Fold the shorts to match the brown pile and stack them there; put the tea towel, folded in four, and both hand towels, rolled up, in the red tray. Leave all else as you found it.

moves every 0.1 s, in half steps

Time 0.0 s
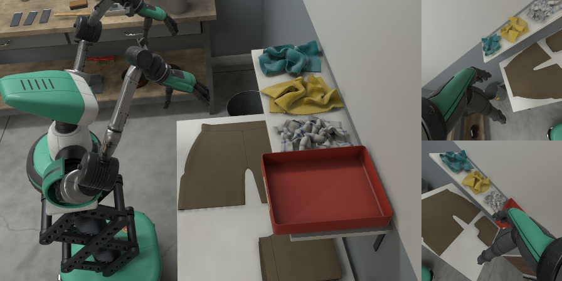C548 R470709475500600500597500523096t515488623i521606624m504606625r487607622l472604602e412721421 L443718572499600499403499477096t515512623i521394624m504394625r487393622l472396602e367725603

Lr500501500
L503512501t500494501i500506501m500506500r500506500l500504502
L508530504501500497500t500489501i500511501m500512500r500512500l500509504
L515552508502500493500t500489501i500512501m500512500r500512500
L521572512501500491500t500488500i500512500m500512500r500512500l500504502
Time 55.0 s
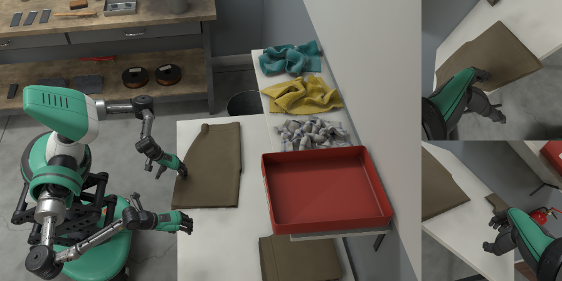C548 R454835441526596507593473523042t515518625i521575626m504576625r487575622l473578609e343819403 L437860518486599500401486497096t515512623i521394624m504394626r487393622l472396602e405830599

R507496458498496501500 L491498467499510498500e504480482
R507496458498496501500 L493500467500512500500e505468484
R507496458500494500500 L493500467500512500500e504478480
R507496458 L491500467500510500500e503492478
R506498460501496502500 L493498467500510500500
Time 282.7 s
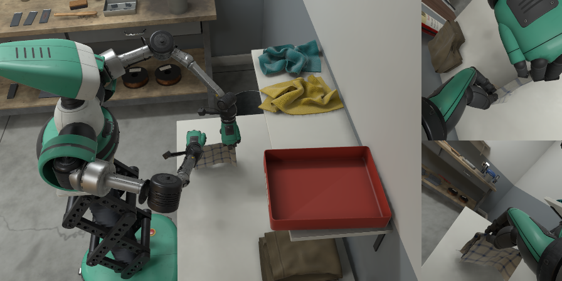C548 R465825534500591542501458591000t513537625i523549625m501550627r487547622l472549609e453749421 L498826536494591542488458590000t516462624i519448626m504448626r487453621l472451610e442732580

hold
hold
hold
hold
hold
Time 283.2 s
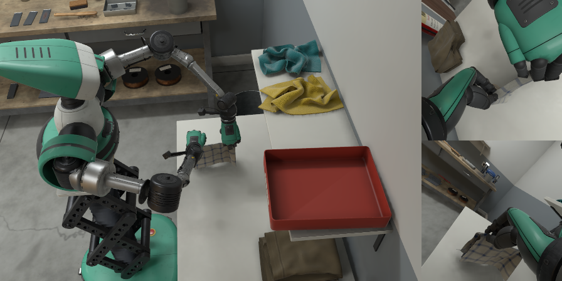C548 R465825534500591542501458591000t513537625i523549625m501550627r487547622l472549609e453749421 L498826536494591542488458590000t516462624i519448626m504448626r487453621l472451610e442732580

hold
hold
hold
hold
hold
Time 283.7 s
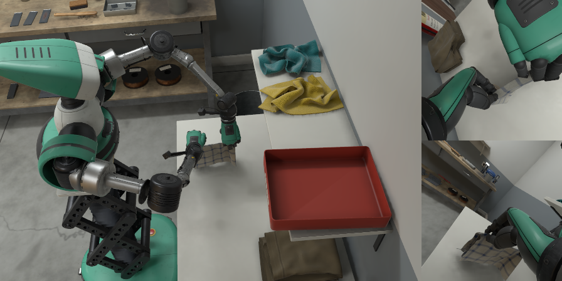C548 R465825534500591542501458591000t513537625i523549625m501550627r487547622l472549609e453749421 L498826536494591542488458590000t516462624i519448626m504448626r487453621l472451610e442732580

hold
hold
hold
hold
hold
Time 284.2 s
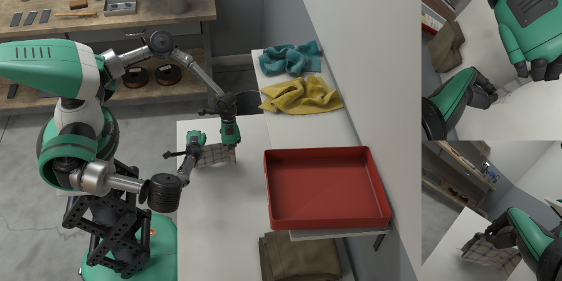C548 R465825534500591542501458591000t513537625i523549625m501550627r487547622l472549609e453749421 L498826536494591542488458590000t516462624i519448626m504448626r487453621l472451610e442732580

hold
hold
R498508488 L501506489
R498516475 L500514475
R499524458502500499500 L502524457503500501500
R501530447 L503530446
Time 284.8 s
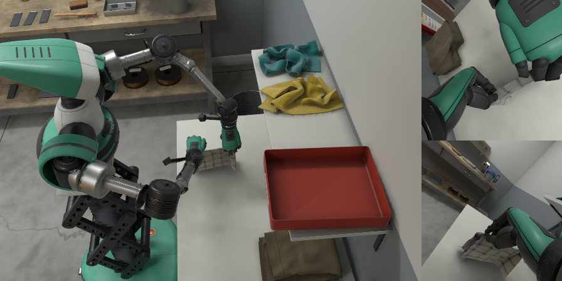C548 R465828530501590543500457590000t513537625i523549625m501550627r487547622l472549609e452752417 L498829532494590543489457590000t516462624i519448626m504448626r487453621l472451610e444734576

R501532441504500501500 L503532440502500499500
R501534441 L504530442504500499500
R502534442503500501500 L502532442
R500536445503500501500 L500534445502500499500e509542457
R499538448 L501536447502500499500e504556463
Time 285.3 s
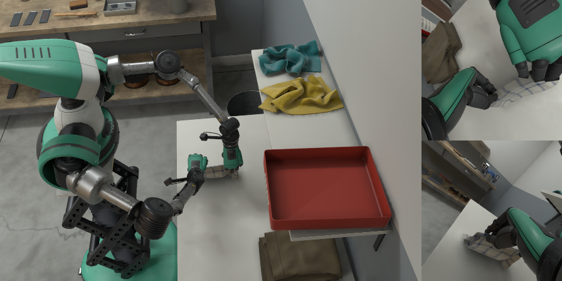C548 R466838513501589546501454589000t513537625i523549625m501550627r487547622l472549609e445758405 L499839515494589545489454588000t516462624i519448626m504448626r487453621l472451610e448742562

R500542449 L502542451e502556457
R502544449503500501500 L503544453502500499500
R500546451 L502544451
R500546451 L500544451
R501544453 L502542455
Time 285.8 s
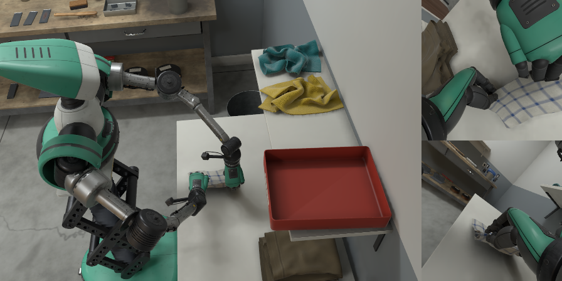C548 R467850499500588547501453588000t513537625i523549625m501550627r487547622l472549609e440765400 L500851502493588547489453587000t516462624i519447626m504448626r487453621l472451610e448756548

R500536464 L501536466e487546456
R500526475 L500526475e485540469
R500514487 L500514487e490524484
Le498506494
R498500501
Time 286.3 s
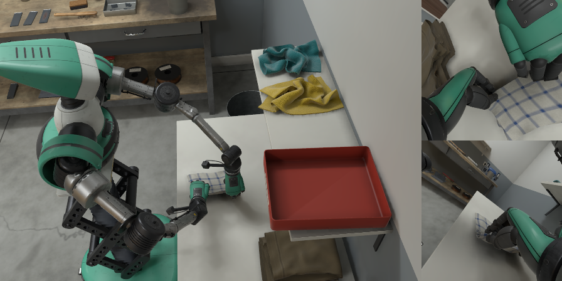C548 R467855495500588547501453588000t513537625i523549625m501550627r487547622l472549609e437768399 L500856497494588547489453588000t516462624i519448626m504448626r487453621l472451610e445764541

hold
hold
B499500500
B490500500
B475500500
B462500500
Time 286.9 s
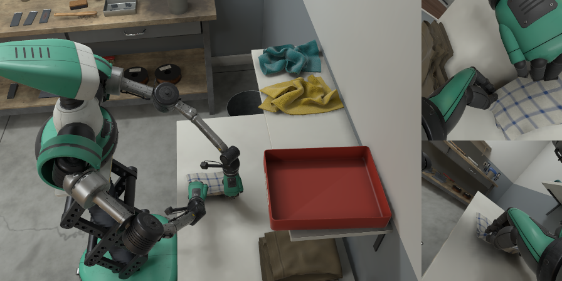C548 R464856495499588547502453588000t513537625i523549625m501550627r487547622l472549609e433768398 L497857497493588546489453588000t516462624i519448626m504448626r487453621l472451610e440763540

B458500499
B462500499
B474500500
hold
hold
